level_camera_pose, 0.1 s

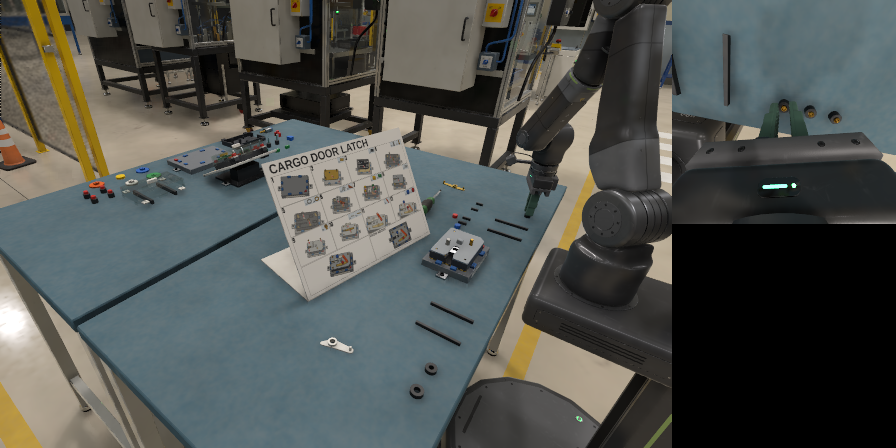R 591 529 980, 0 100 0, 30 0 95, 15. Base. Camera 553, 1 52 86, 100 -2 0
R648632495500600500530500595015 B500500500

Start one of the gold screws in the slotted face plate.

R648632495500600500530500595000
